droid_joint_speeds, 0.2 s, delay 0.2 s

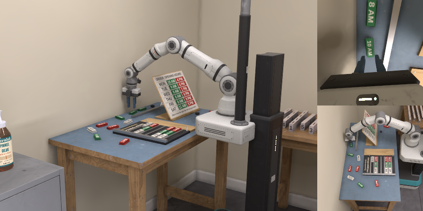R joints -7 56 70 -5 50 -96, 747 73 57, 8 -6 -99, -96 -29 -6, 29. Torso joints 545. Base. Camera -1015 1860 669, 63 -74 -24, -76 -65 0

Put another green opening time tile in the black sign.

[0.00, 0.10, -0.02, -0.01, -0.08, 0.00, 0.64, 0.000, 0.000, 0.000, 0.00]
